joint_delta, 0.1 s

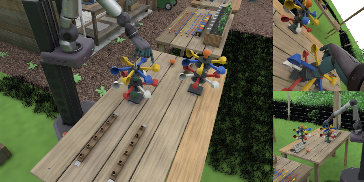R joints -18 15 -25 114 -30 13 34, 543 -70 270, 5 -16 -99, 97 -23 9, 71, tips 15 -12 123, 15 105 123, 7 44 75, -10 40 66, -22 39 59. Torso joints 687. Base. Camera 695 -961 827, -15 73 -66, 97 22 2

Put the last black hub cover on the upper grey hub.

R498500499500499501501501t500500500i501500500m500500500r500500499l500500499 B502506500
